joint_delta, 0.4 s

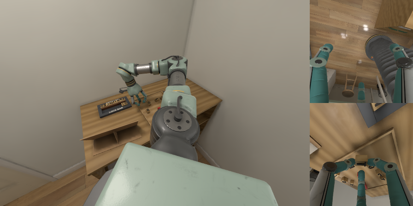R joints 96 90 -103 103 -134 121 -102, 288 -566 924, -26 -8 -96, -25 -96 15, 31, tips 0 -25 146, 20 13 146, -19 11 146. L joints 103 39 -82 115 -118 125 -56, 423 160 1088, 0 0 -100, 0 -100 0, 142, tips 0 82 147, 71 -41 147, -71 -41 147. Torso joints 372. Base. Head -74 43. Camera 47 -82 1411, 20 -70 -68, -96 -27 0

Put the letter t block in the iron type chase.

R514282432338508442318485t500502499i498496499m500500500 L504501497501505496503500 B500500500
